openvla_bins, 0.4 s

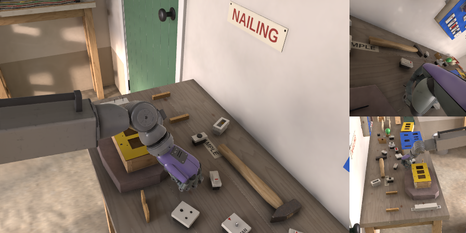R 24 176 732, -4 79 61, 93 25 -25, 0, tips 17 43 103, 20 53 103, 6 35 83, -8 29 64, -17 31 56. Base. Camera 601, 3 -79 -62

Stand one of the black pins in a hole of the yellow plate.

128 128 128 128 128 128 0 128 128 128 128 129 129 128 128 130 128 128 128 128 128 128 128 128 128
